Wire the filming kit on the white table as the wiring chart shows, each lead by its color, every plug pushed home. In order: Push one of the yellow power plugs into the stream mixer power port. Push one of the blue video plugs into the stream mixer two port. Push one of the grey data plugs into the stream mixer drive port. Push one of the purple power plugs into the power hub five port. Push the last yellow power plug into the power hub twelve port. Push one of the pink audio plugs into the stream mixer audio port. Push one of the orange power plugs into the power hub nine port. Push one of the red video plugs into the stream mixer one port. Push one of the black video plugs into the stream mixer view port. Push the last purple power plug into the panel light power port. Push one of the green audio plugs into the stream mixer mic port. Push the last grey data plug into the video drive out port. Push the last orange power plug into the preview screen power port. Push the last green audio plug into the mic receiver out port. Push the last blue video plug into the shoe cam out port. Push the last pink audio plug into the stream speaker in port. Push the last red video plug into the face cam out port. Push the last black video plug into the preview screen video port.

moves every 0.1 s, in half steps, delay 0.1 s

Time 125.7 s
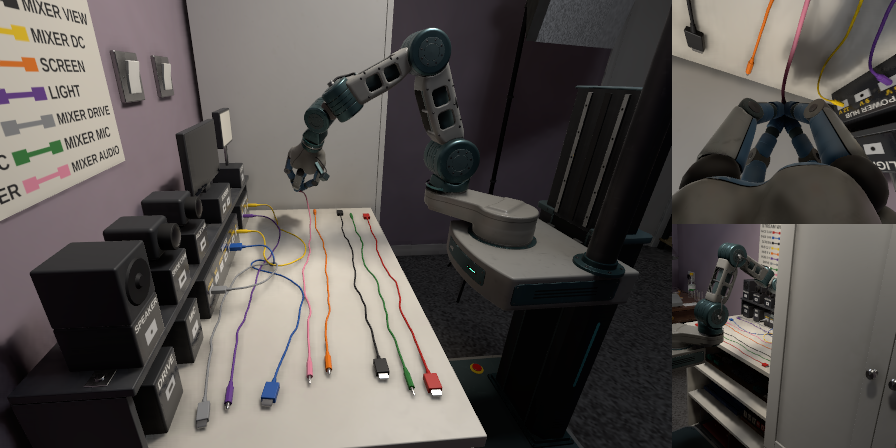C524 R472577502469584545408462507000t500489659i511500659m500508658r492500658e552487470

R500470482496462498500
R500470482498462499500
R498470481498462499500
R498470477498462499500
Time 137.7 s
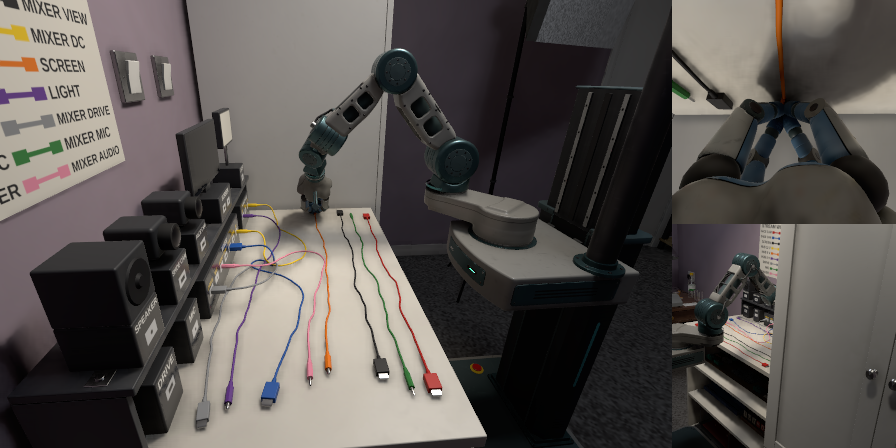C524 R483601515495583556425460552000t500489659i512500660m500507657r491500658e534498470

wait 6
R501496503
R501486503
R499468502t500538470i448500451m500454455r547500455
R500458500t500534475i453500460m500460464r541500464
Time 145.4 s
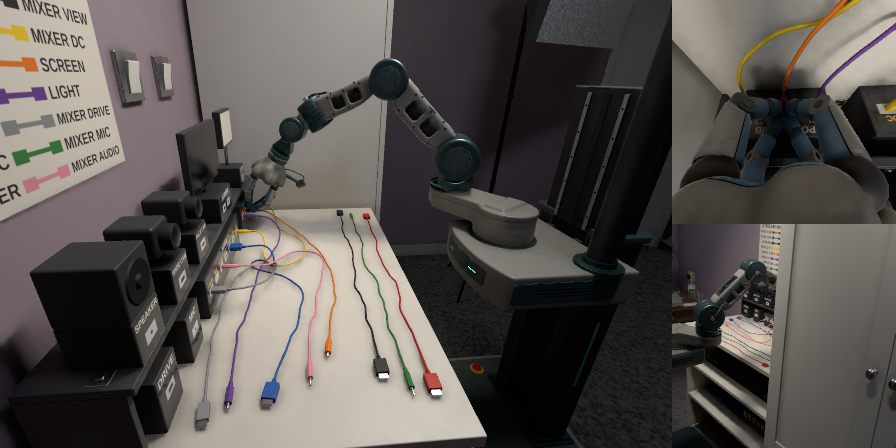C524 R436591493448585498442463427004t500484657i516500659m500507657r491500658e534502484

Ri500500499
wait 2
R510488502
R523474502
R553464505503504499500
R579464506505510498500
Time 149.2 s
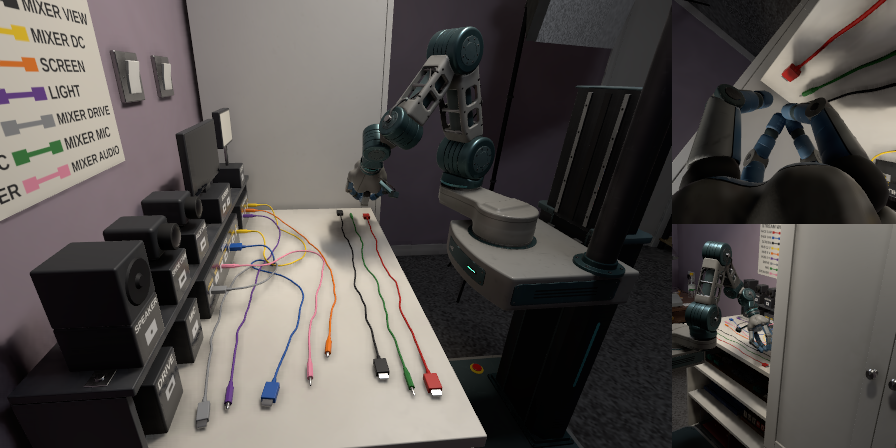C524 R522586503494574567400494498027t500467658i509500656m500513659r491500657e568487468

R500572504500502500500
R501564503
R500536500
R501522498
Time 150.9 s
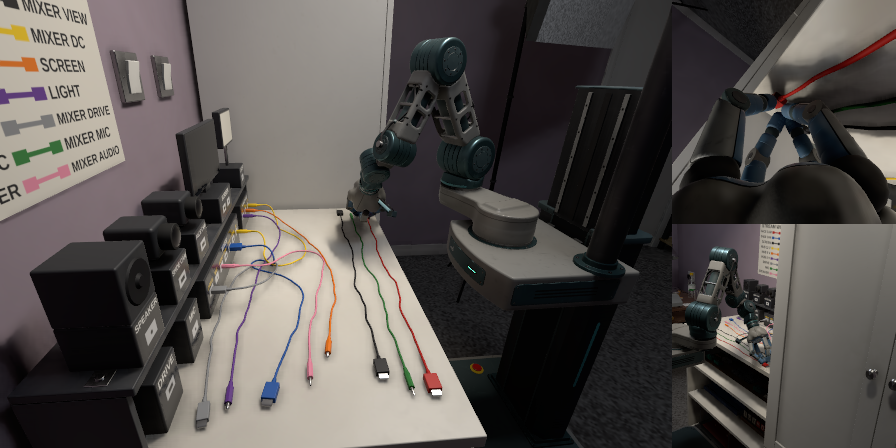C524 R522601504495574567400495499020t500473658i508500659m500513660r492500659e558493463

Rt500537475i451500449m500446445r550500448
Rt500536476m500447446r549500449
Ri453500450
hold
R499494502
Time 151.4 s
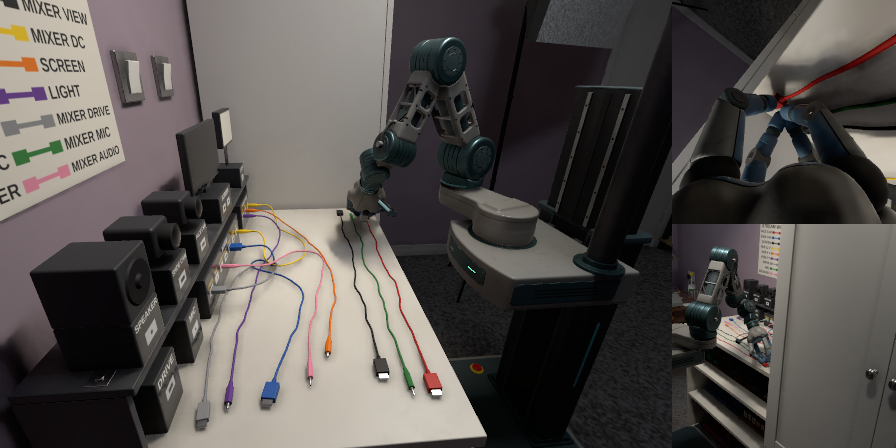C524 R522601504495574567400495499017t500475657i506500657m500511660r494500658e558493463

R499484502
R500468500t500531480i457500459m500452455r544500458
R500458500t500527485i463500468m500457465r538500467
R500470500t500521489i469500476m500464473r532500475
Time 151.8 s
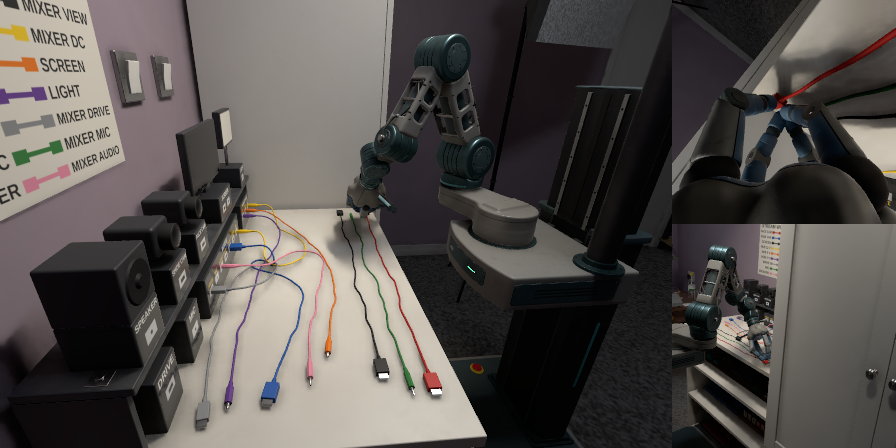C524 R522596504495575566400494499017t500475657i506500657m500511660r494500658e560491465

hold
Ri470500477m500464474r532500476
Rt500518492i474500482m500468479r527500481
hold
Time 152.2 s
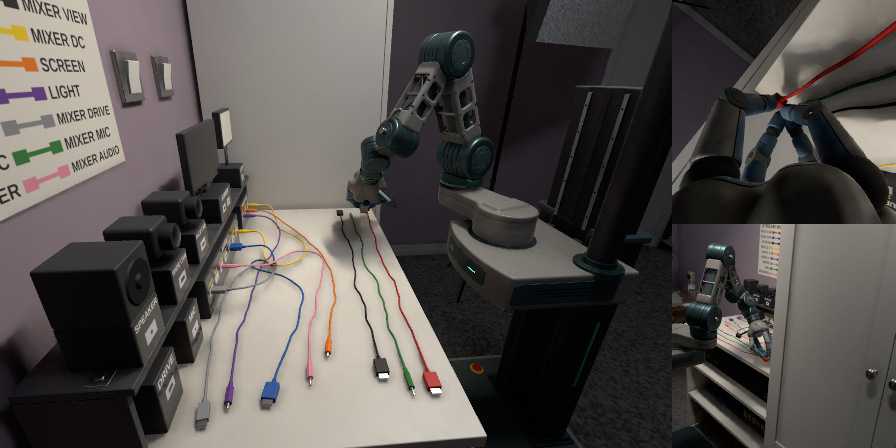C524 R522594504495574567400494499018t500474657i507500658m500511660r493500658e563489466

R493484492502496501500
R482456483500486500500m500468478
R469444472500476500500
R460452468500468500500t500519490i471500479m500466476r530500478
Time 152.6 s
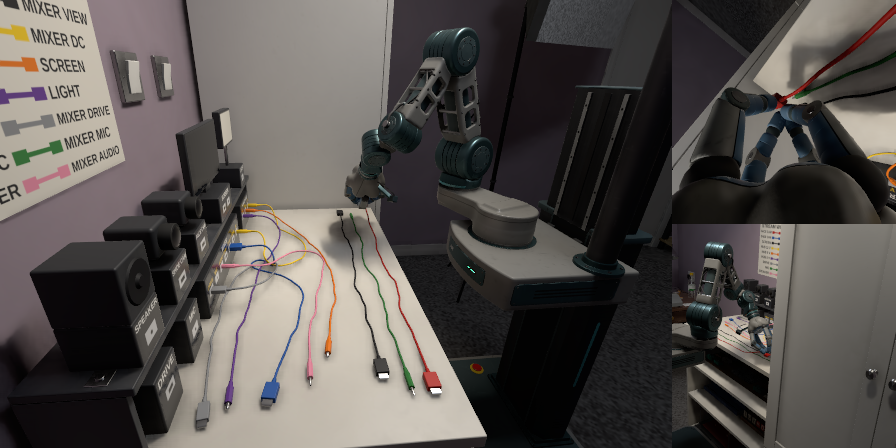C524 R519588502490574566401494492018t500474657i507500658m500511660r493500658e566488467

R453462463500462500500t500523488i466500474m500461470r535500473
R453466460500462500500i467500474m500461471r534500473
R454466461500462500500t500519490i471500479m500466476r530500478
R453464460500462500500t500523488i467500474m500461470r534500473
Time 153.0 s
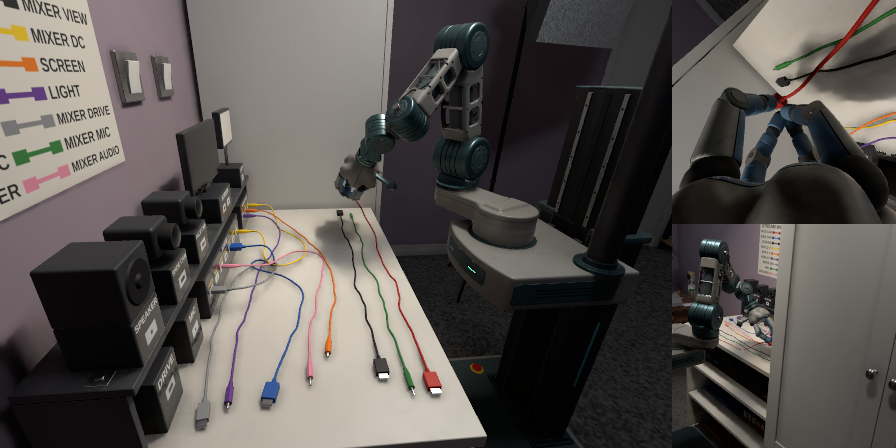C524 R509579493473575561406494466018t500475657i507500658m500511660r494500658e571485469

R454464461500462500500t500518491i473500481m500468478r528500480
R453466463500462500500t500521489i469500476m500463473r532500475
R453466463500462500500t500525486i464500471m500459467r537500470
R453464463499462502500t500528483i460500465m500455461r541500464
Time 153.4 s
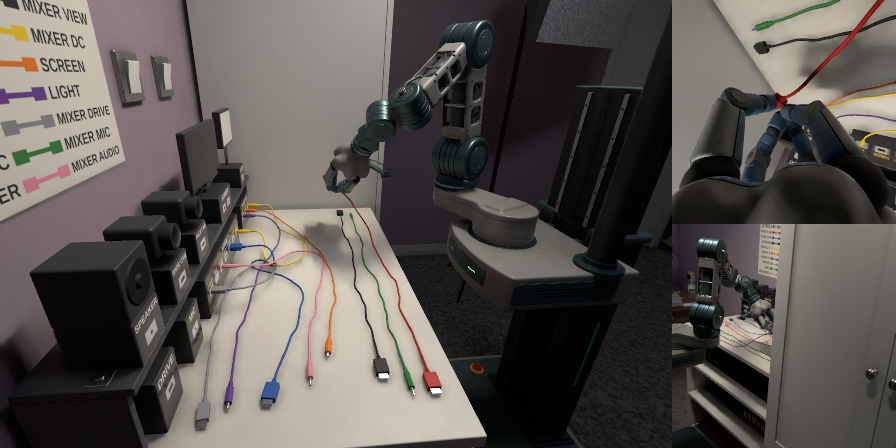C524 R498572485458575551419495441018t500474657i507500658m500511660r493500658e576483472

R455468459499462502500t500531481i457500460m500452456r544500459
R458474454500462500500t500534478i454500454m500449450r547500453
R461486442500462500500t500530482i458500462m500453458r542500461
R468502427499462502500t500528484i461500466m500455462r540500465
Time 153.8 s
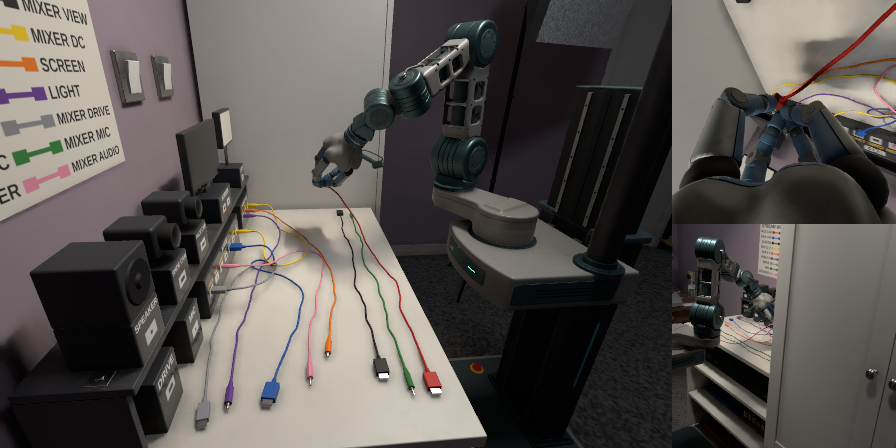C524 R489566475445575537439495421017t500475657i506500657m500511660r494500658e579483474

R474512419499462502500t500525486i465500471m500459467r536500470
R475514417500462500500t500524487i465500472m500460468r536500471
R475514417500462500500i464500471r536500470
R473516417498462499500i465500472r536500471
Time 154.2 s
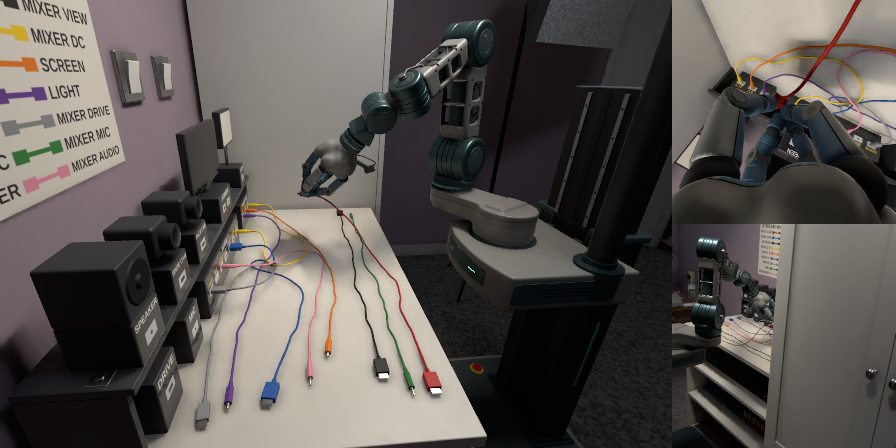C524 R482568458437575521463495407017t500474657i506500658m500511660r494500658e576483473

R473514417498462499500i464500471r536500470
R473514417500462500500t500528484i460500466m500455462r540500465
R473514417499462502500t500531481i457500460m500452456r544500459
R473516417499462502500t500534478i454500454m500449450r547500453
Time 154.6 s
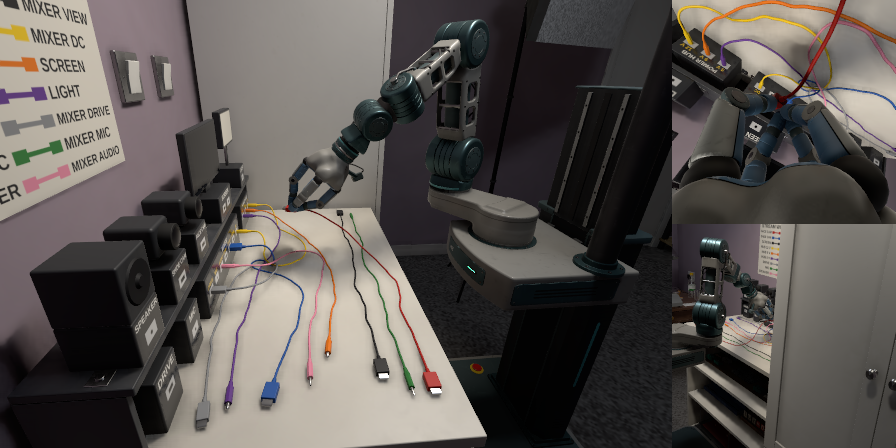C524 R477571439434575503490495401017t500475657i506500658m500511660r494500658e571484469

R467528425498468499500t500536476i453500450m500448446r548500449
R453550436498478499500e438524462
R440566450500488500500
R434574462i453500451r548500450
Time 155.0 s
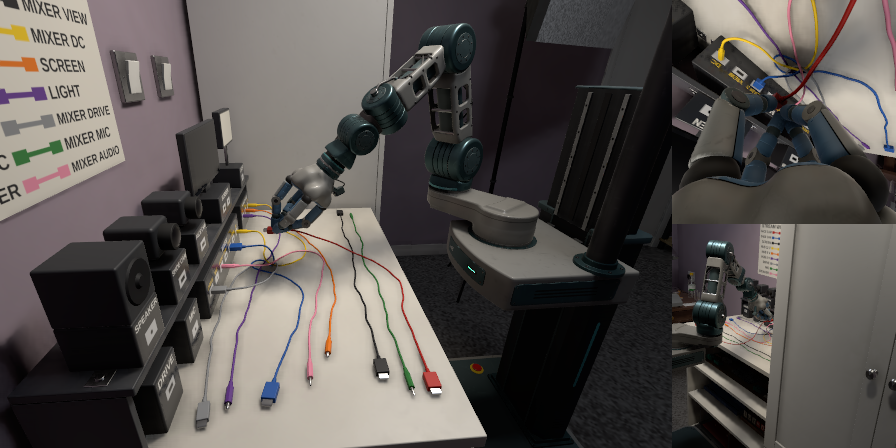C524 R468579424435575489510494401017t500475657i506500657m500511660r494500658e561486462

R430562471
R433542484
R444518496
R462506500
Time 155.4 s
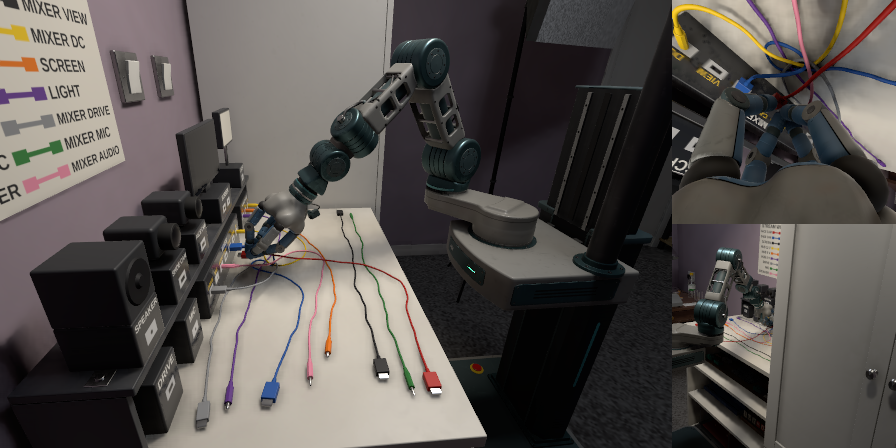C524 R454590418435575489511495401017t500475657i506500657m500511660r494500658e545494452

R478502501
R487498499t500534478i455500454m500449450r546500453
R489498499499500502500t500529483i460500464m500454460r541500463
R489500499t500524487i466500472m500460469r535500471
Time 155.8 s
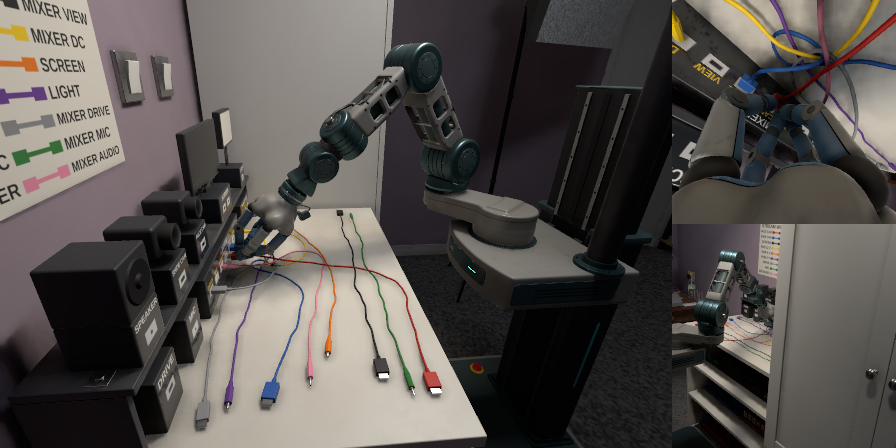C524 R449591418435575488511494401017t500475657i506500657m500511660r494500658e541496451

R489500499t500519491i473500481m500467478r528500480
R489498499t500518492i474500482m500469479r527500481
R489498499t500521489i469500477m500463473r532500476
Rt500525486i464500471m500459467r536500470
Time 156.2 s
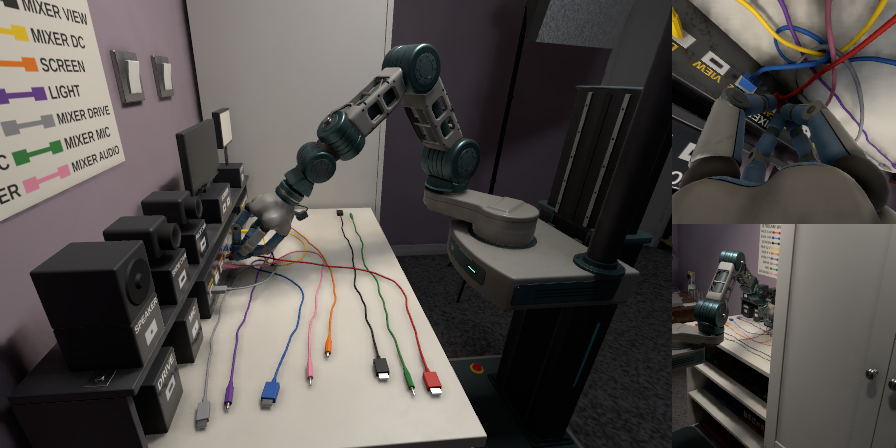C524 R448591418435575489511494401018t500475657i507500658m500511660r494500658e540497450

Rt500528484i460500466m500455462r540500465
Rt500531481i457500460m500451456r544500459
Rt500534478i454500453m500449449r547500453
Rt500536476i452500450m500447446r548500449
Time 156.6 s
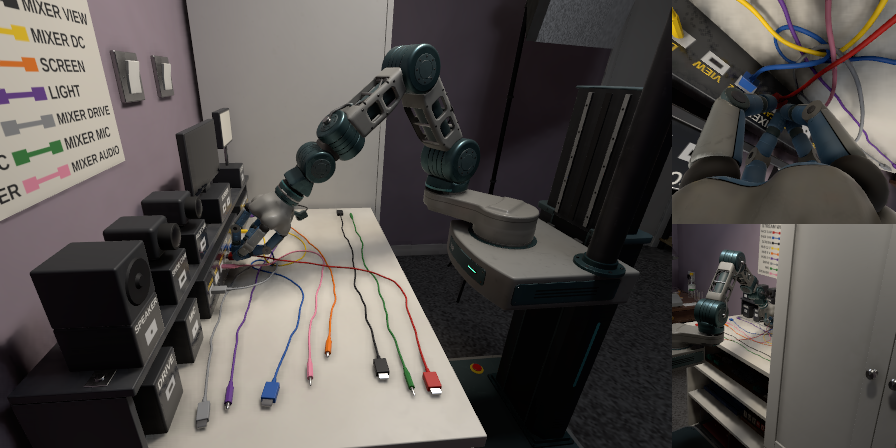C524 R448591418435575489511494401017t500475657i506500657m500511660r494500658e540497450

R487498499
R486498498r548500450
R483498499
R481496498
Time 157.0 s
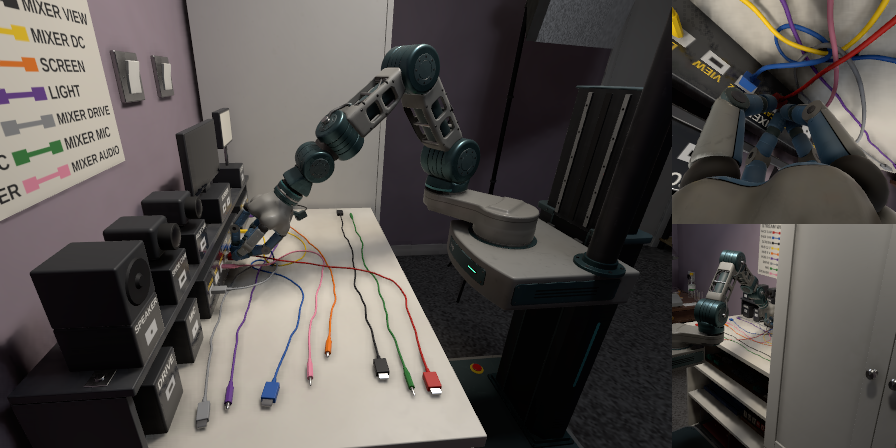C524 R447591418435576489511495401017t500475657i506500657m500511660r494500658e540497450

R479496497
R481498498
hold
R486498498
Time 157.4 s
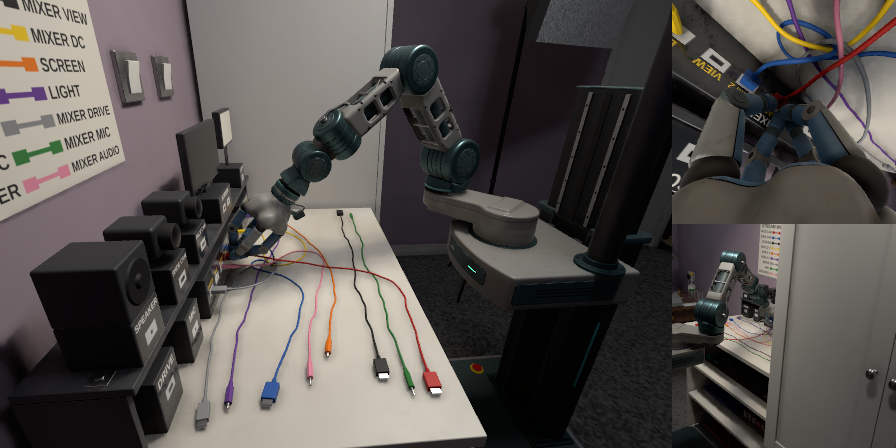C524 R446591418436576489511495401017t500475657i506500657m500511660r494500658e539497450

R494500499
R500500500
R502502501
hold
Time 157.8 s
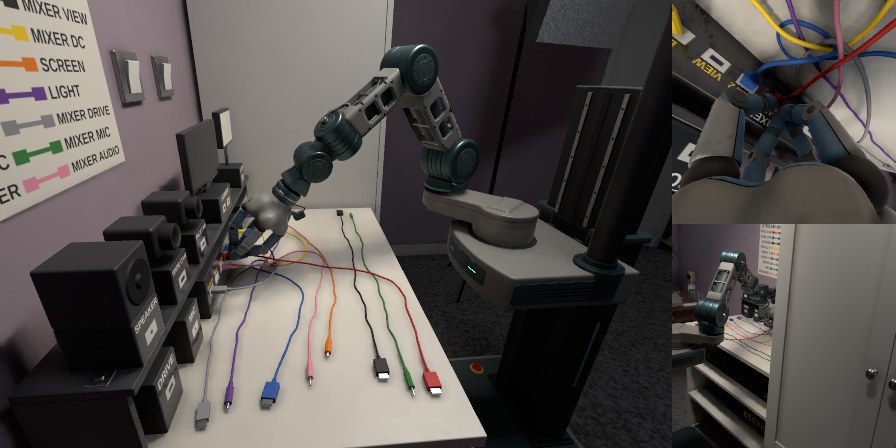C524 R446591418435575489511494401017t500475657i506500657m500511660r494500658e539497450

hold
Rt500498498i488500491m500484489r513500490
Rt500484499i499500497m500499498r500500498
Rt500481499
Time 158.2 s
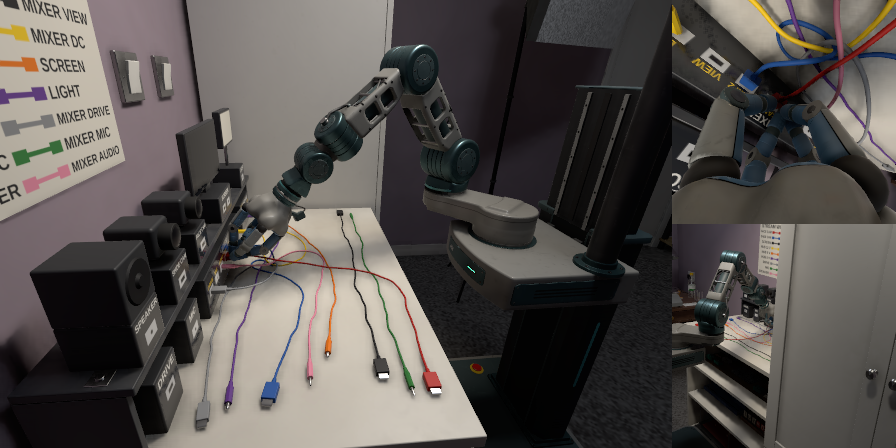C524 R446591417435575488511494401019t500474656i507500657m500512660r493500658e539497450

Rt500484501r502500497
Rt500501501
Rt500509502
Rt500509501
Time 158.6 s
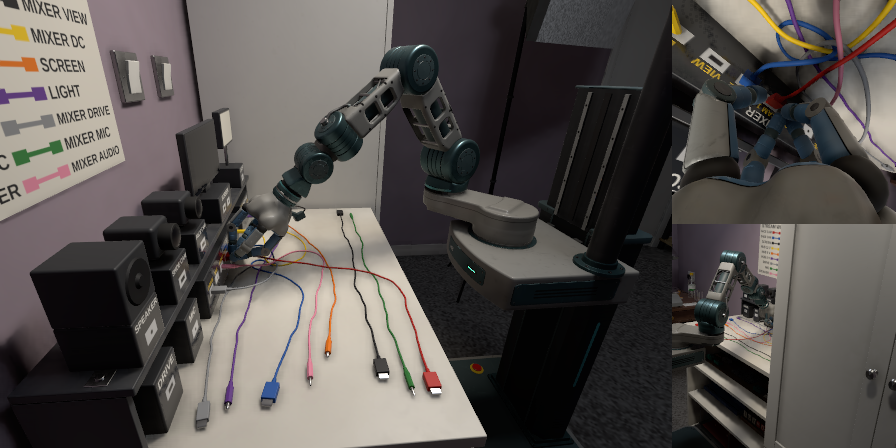C524 R446591417435575488511494401035t500460657i508500656m500514660r491500656e539497450

Rt500505501
hold
Rt500501500
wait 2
R511486501
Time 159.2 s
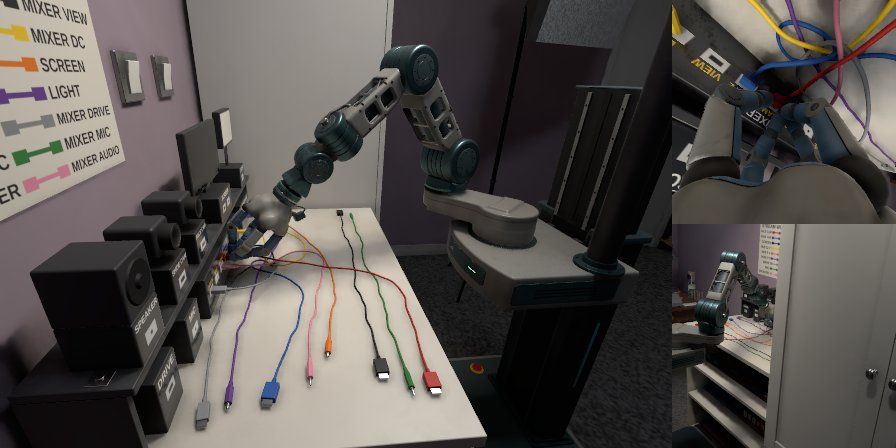C524 R446591418435575488511494401028t500467658i508500656m500514660r491500656e539497450

R525474499
R552464493500496500500
R573464486500488500500
R575474471500476500500
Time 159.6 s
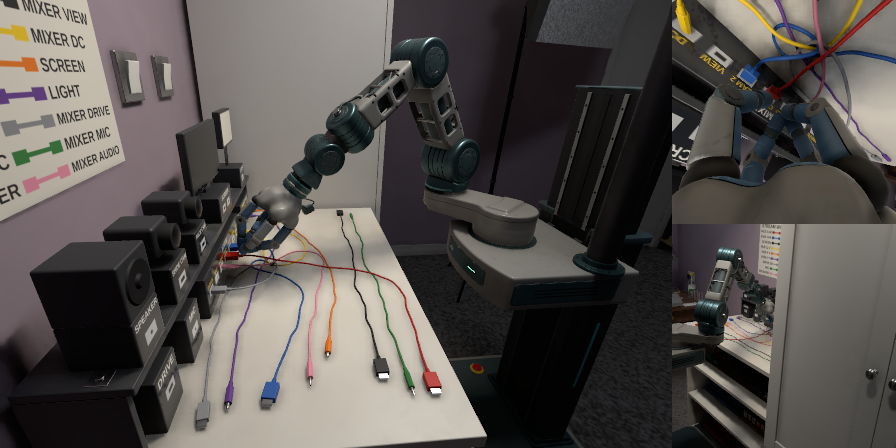C524 R454585417435575487513494401027t500467658i508500656m500514660r491500656e545494452

R566490458501468498500
R557500449501464498500
R555500449500462500500
R556498451498462499500
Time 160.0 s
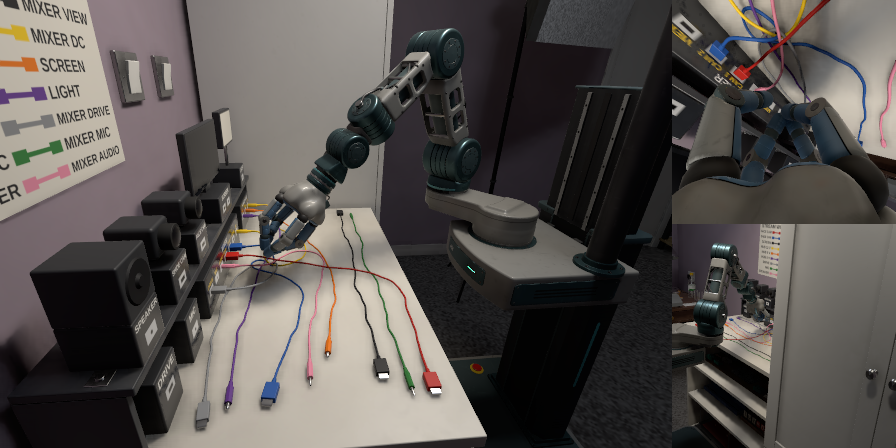C524 R468583407439575473536495407027t500467658i508500656m500514660r491500656e554489456

R556498451498462499500
R555498449500462500500
R555498449501464498500
R554498450499464497500
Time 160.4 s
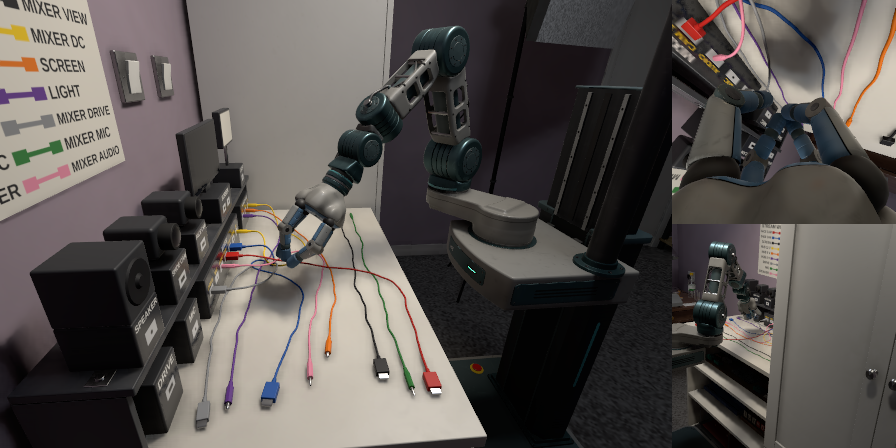C524 R480582396449574457560495420027t500467658i508500656m500514660r491500656e557488458

R556500451498462499500
R556498451500462500500
R554498450500462500500
R553498448498462499500
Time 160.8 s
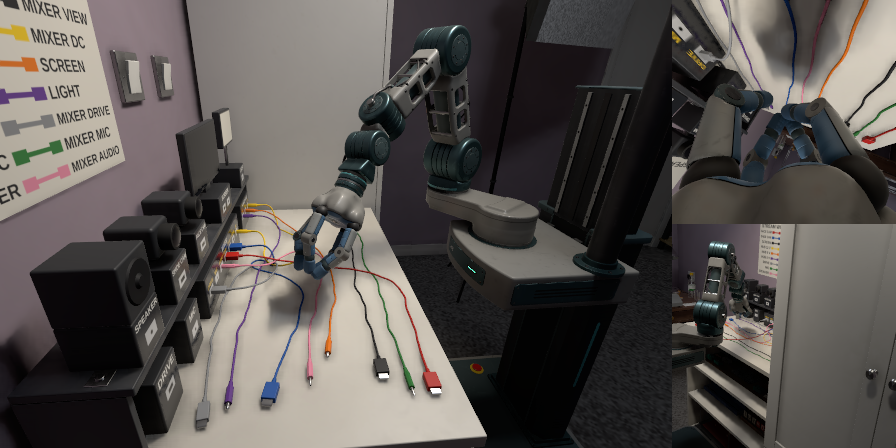C524 R493582385463575445579495439027t500467658i508500656m500514660r491500656e558487458

R554498450498464499500
R554498450500464500500e493508492
R555498449500462500500
R555498449498462499500
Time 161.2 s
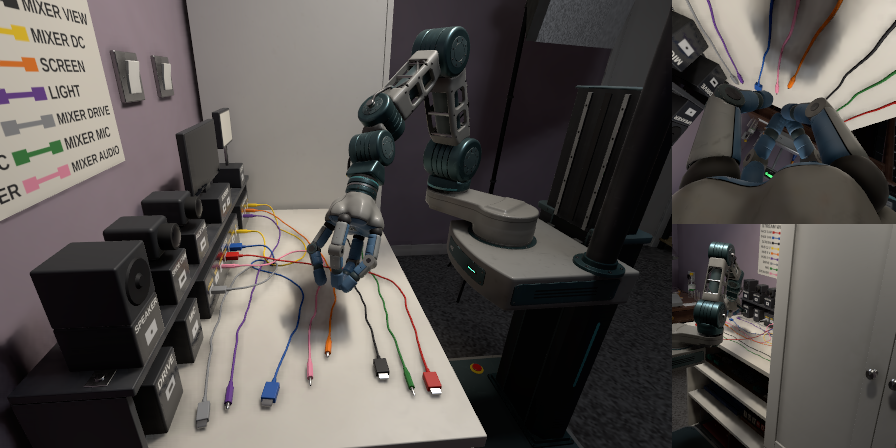C524 R505582374479575437593495463027t500467658i508500656m500514660r491500656e557488456

R555498449498462499500
R555500449500464500500
R552502450500464500500
R544520450501470498500
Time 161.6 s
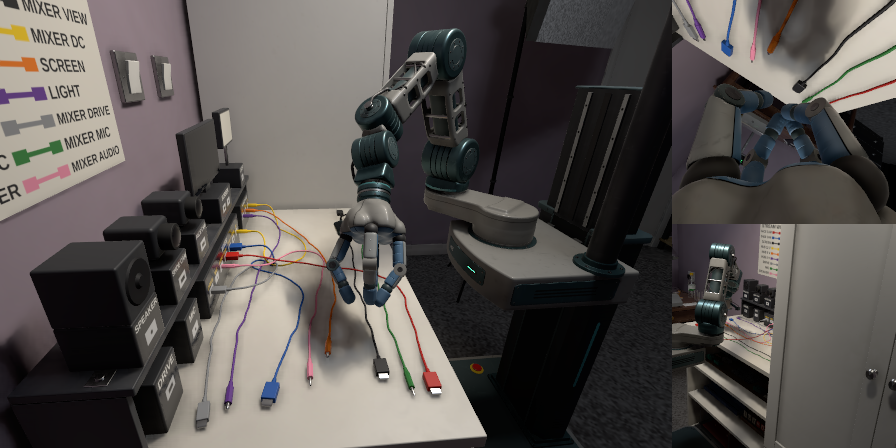C524 R517581363497574433599495489027t500467658i508500656m500514660r491500656e554490452

R535534454499478497500
R521526470498486499500
R507510490
hold
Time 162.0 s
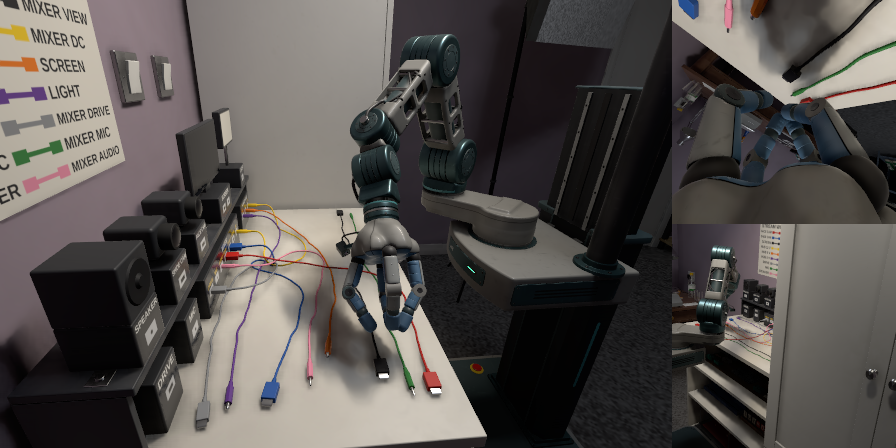C524 R523586355507574433600494504027t500467658i508500656m500514660r491500656e549493444

hold
hold
R502536501
R502570501
R500566500
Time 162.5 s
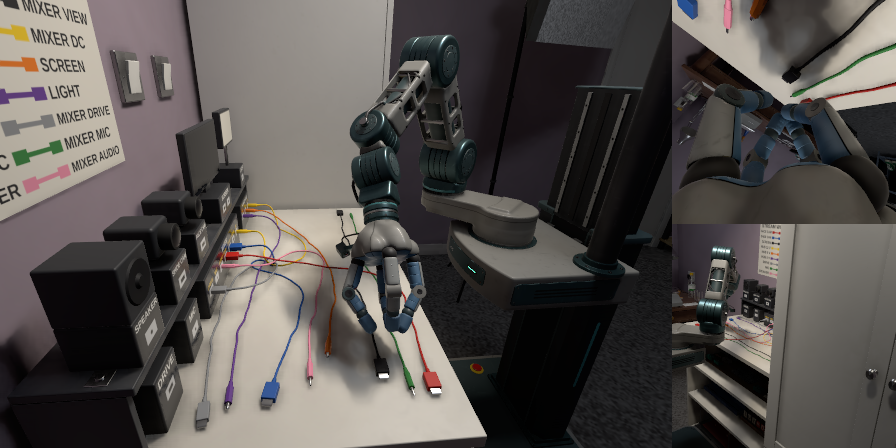C524 R524589355507574433600494504027t500467658i508500656m500514660r491500656e548494443

R500538500500502500500
R502522501
R502520501
hold
